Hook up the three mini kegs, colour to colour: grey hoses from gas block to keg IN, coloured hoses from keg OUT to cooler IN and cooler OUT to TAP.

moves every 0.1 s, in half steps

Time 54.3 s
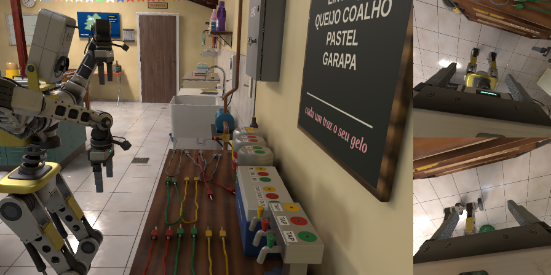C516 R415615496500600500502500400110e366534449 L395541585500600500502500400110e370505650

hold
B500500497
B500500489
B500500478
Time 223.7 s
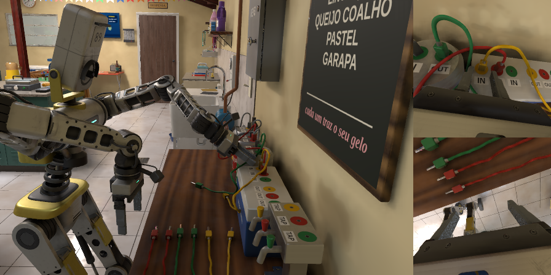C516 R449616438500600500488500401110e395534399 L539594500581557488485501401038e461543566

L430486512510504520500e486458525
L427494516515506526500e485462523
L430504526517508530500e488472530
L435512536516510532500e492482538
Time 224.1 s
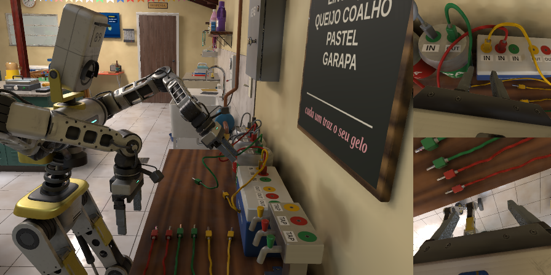C516 R449615438500600500488500401110e395535399 L523593504568573491479508403038e458535573

L438520546516510532500e494490543
L441524552515508530500e496494542
L442524551515508530500e496498538
L441524552516508532500e495500536
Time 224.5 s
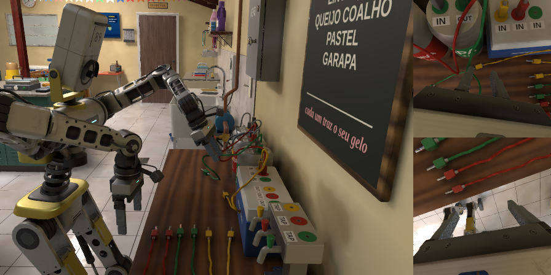C516 R449616438500600500488500401110e395534399 L510598516548588496469513406038e457534582

L442524553516508532500
L442522553515508530500
L441522552515508530500
L444524550517508530500
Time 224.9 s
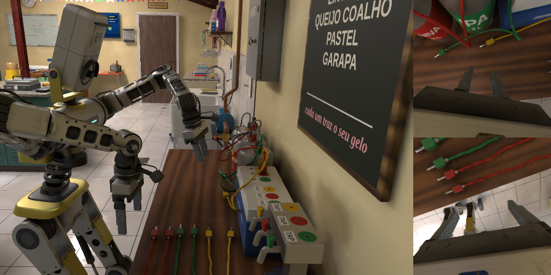C516 R449615438500600500488500401110e395534399 L497603527526596505460515410038e456535590

L454528547517510530500
L464534540515508530500e505514506
L477540531515508530500e511518490
L492546524515508530500
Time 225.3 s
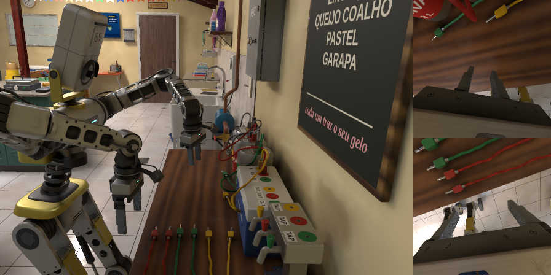C516 R449615438500600500488500401110e395534399 L490611536504599515450515415038e457538591

L506556517517508530500
L518558509517508530500
L520552504512508525500
L517542503510506520500
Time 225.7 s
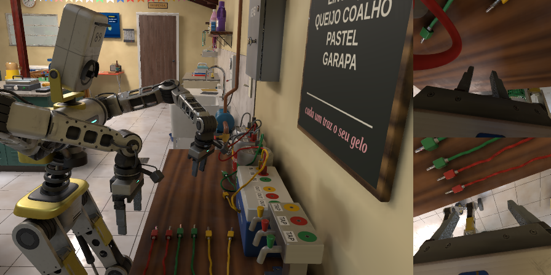C516 R449616438500600500488500401110e395534399 L493623538485595526442513419038e463549582

L513528503506504513500
L507516501504502507500
L503508501
hold
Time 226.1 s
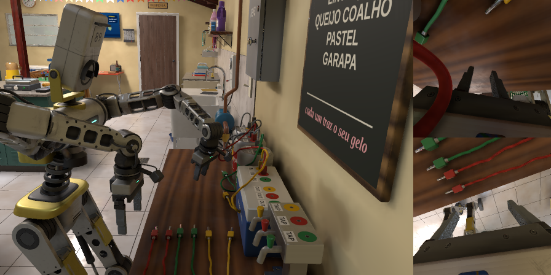C516 R449615438500600500488500401110e395534399 L494626538480594529440512421038e464553578

hold
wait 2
L504496504501502497500
L511492513503506496500
L518486527505510493500
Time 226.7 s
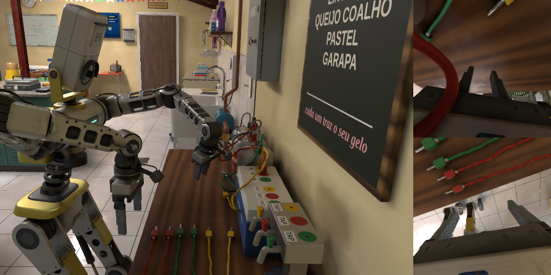C516 R449615438500600500488500401110e395534399 L495625539482594530439513422038e464553578

L526480539506514490500e494474514
L536474551509518487500
L543468561513522485500
L546466566512526483500
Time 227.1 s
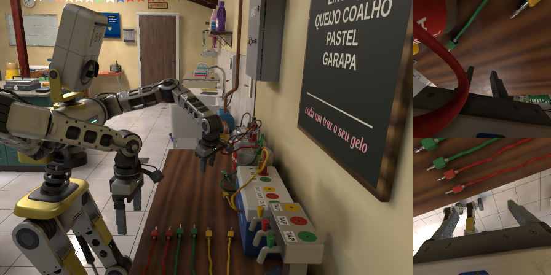C516 R449615438500600500488500401110e395534399 L503620550496592538431525432038e462547583

L549466567512526483500
L548476561512526483500
L545490551514526482500
L544510539514524482500e498512523
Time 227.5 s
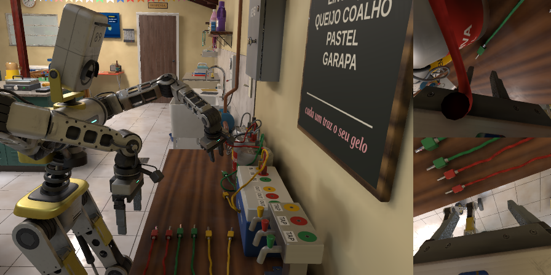C516 R449615438500600500488500401110e395534399 L513615564517588545423540451038e460543591

L538528528512524483500e503522519
L530540516509522487500e506530513
L522540505507516488500e508534507
L516532501505510491500e506528504
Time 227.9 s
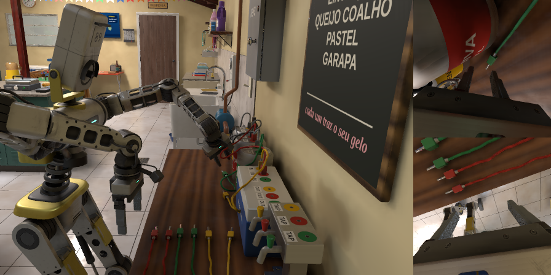C516 R449615438500600500488500401110e395534399 L521622568534581548421552467038e461550594

L509520500504506496500
L504508500501504497500
hold
L500500500500500500500
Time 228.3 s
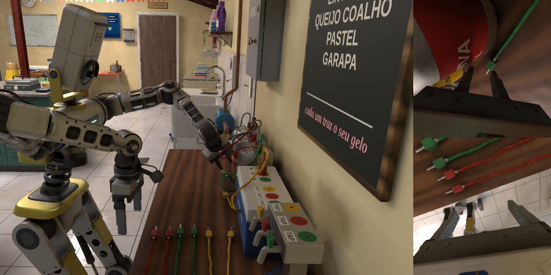C516 R449615438500600500488500401110e395534399 L522625568537580547422554470038e461552594

hold
hold
hold
L498502501503500501500
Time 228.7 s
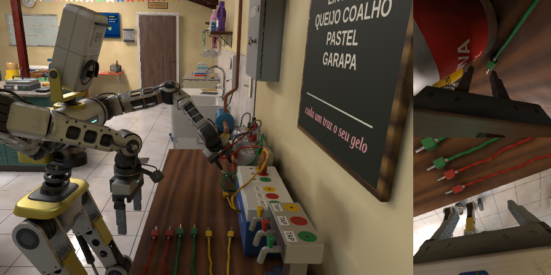C516 R449615438500600500488500401110e395534399 L522625568537580548422554470038e461552594

L497506499508498503492
L497510499516498505500
L496516500521496507491
L496528500519496506500
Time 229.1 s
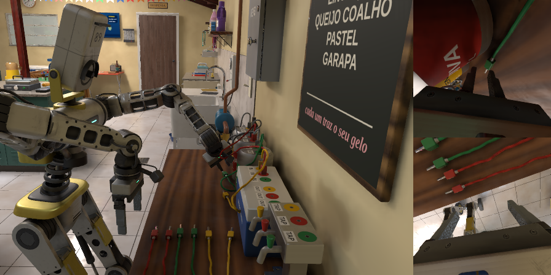C516 R449615438500600500488500401110e395534399 L521628567532574558420554475027e463554588

L497536499513498505500
L498534501e506534490
L497526499501500502497e504532503
L493516499497500513500e500516504
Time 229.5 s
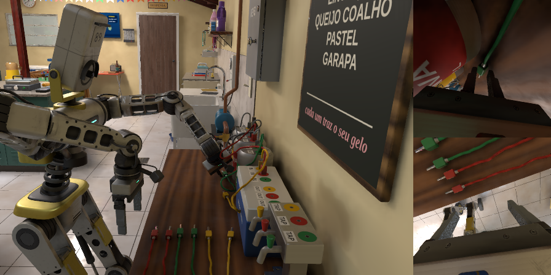C516 R449615438500600500488500401110e395534399 L520634568530573562418553477024e465561584

L485508496494502525500e500502500
L477508494491502531500e500504504
L474510493490502534500e501508502
L475514494491504536500
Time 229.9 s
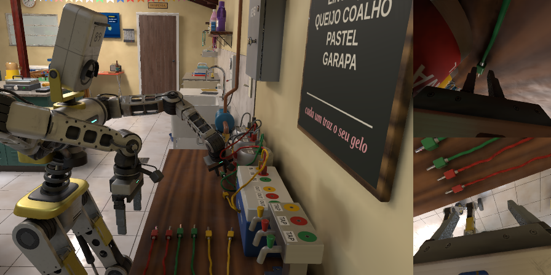C516 R449615438500600500488500401110e395534399 L517633567514581557409534476025e465561585

L472516494493504535500
L471518494491502536500
L471520494491502536500
L476522496493502526500
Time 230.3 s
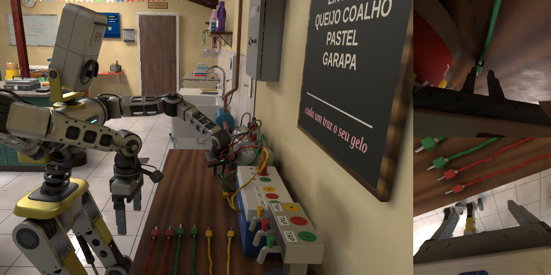C516 R449616438500600500488500401110e395534399 L514633566499585553404514476025e465563583

L483522497495500513475
hold
hold
hold
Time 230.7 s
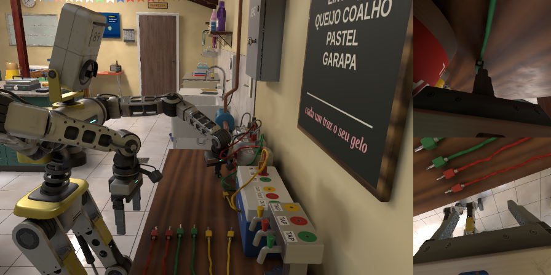C516 R449615438500600500488500401110e395534399 L512632565497585553404511476000e465563583

hold
hold
hold
L503502501500500500500
hold
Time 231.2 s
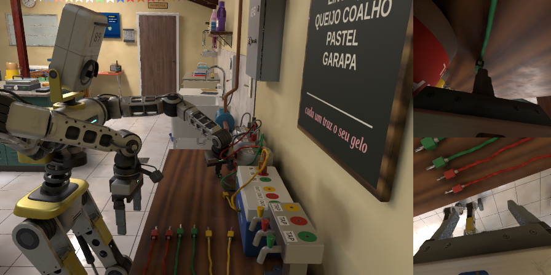C516 R449616438500600500488500401110e395534399 L513632565496585553404511476000e465563583

hold
hold
hold
hold
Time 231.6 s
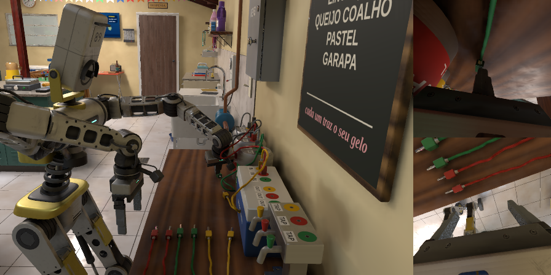C516 R449615438500600500488500401110e395534399 L513632565496585553404511476000e465563583

L500500500
hold
hold
hold
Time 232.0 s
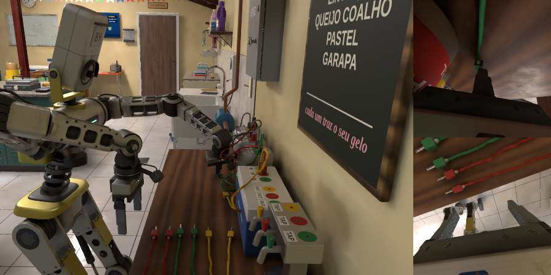C516 R449615438500600500488500401110e395534399 L513632565496585553404511476000e465563583

L500500500500500500524
hold
hold
hold
L500502500
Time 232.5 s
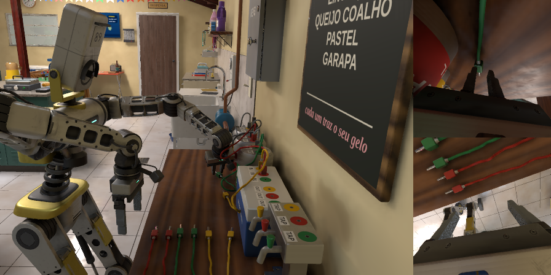C516 R449615438500600500488500401110e395534399 L513632565496585553404511476024e465563583

L496506502499500503500
L495500503
L495480503499502503500
L498464501
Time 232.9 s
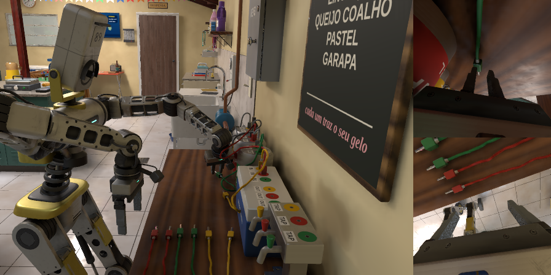C516 R449615438500600500488500401110e395534399 L512631565495585552403509476024e465562584

L500466500
L499478498
hold
hold
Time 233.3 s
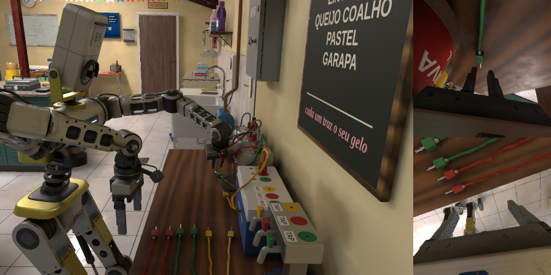C516 R449615438500600500488500401110e395534399 L512626565495585552403509477024e465559585

hold
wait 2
L503502501501498497500
L504504500501498493506
L505506502500498487500
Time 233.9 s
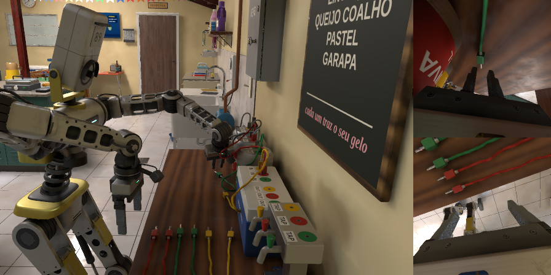C516 R449615438500600500488500401110e395534399 L512626565497585553404512476024e465560585

L508508503502496481513
L511510504502494477500
L512514501501494475514
L510524502500496482500
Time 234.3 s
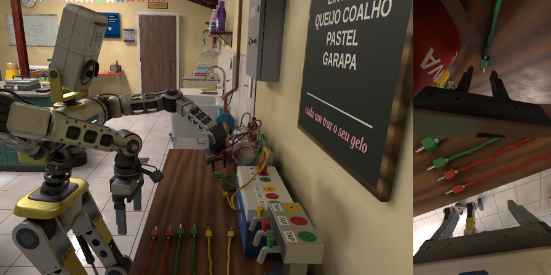C516 R449615438500600500488500401110e395534399 L515628566509584554408528472038e464559588

L504534503502498490500
L501532502500500496500e504510494
L499524498498500501486
L494512496497502513500
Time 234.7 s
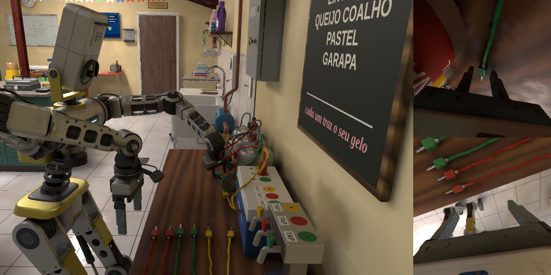C516 R449615438500600500488500401110e395534399 L515635566512583554410532471025e464562587

L487506495493504526500
L485502496490504529500
L485502496492502529500
L492502497495502518500
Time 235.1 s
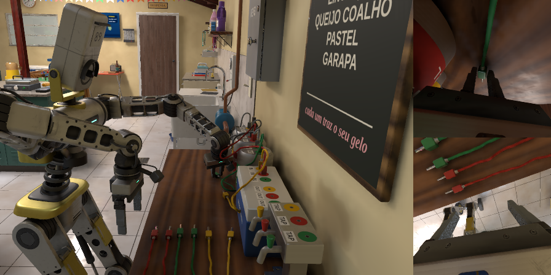C516 R449615438500600500488500401110e395534399 L512636565496587549404511472024e465564585

hold
hold
L498500501500500500476
hold
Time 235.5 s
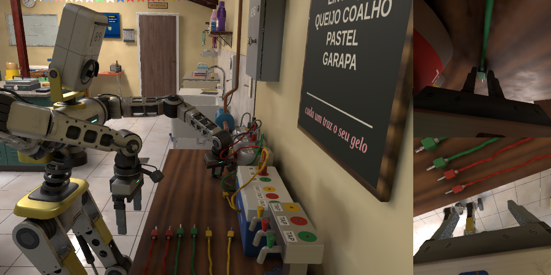C516 R449615438500600500488500401110e395534399 L512636565494587548404508473018e465565585

L500500500
hold
hold
hold
L497488499
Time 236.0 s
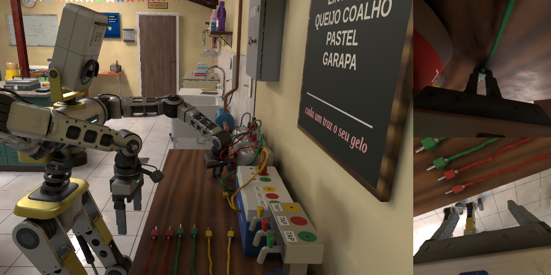C516 R449615438500600500488500401110e395534399 L512636565494588548404508473017e465565585

L493474499499498498500
L483460497495496494500
L472452494490494489500
L465452488484488486500e482462554
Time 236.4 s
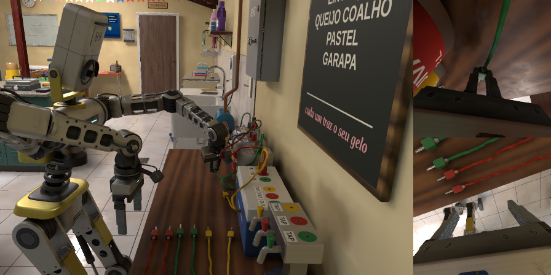C516 R449615438500600500488500401110e395534399 L508628564497590544405512470017e463559592

L463456485478484482500e477464558
L466458477475484481500e476470554
L471460468476486478500
L480464454476486478500
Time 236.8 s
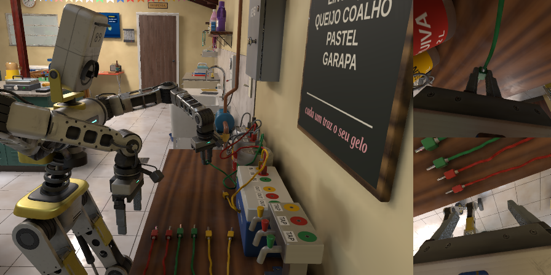C516 R449615438500600500488500401110e394535399 L501618559507596528412520457017e458552603

L489466445476484478500
L493468441476484478500
L492468439476484478500
L492468439476486478500
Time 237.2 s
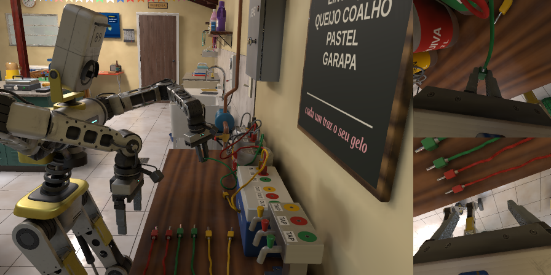C516 R449615438500600500488500401110e394535399 L498611546521597512422525442017e457550605

L494468438476486478500e498484496
L494468438474484479500e498482492
L493466441474486479500
L494466443476486478500
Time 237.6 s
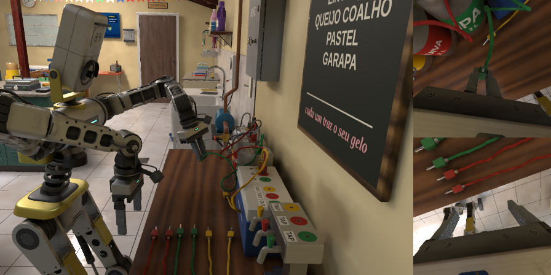C516 R449616438500600500488500401110e394535399 L497604533537593497434524429017e456547603

L493464441476484478500
L493466441476484478500
L495466440476486478500
L498464436476486478500
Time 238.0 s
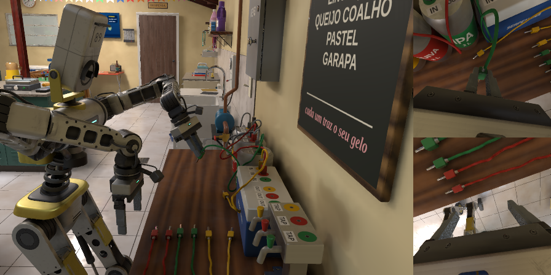C516 R449615438500600500488500401110e394535399 L495596520553584486446520418017e458545599

L502462432476486478500e508482454
L512462420477486480500
L526464412480486481500
L537470408484490486500
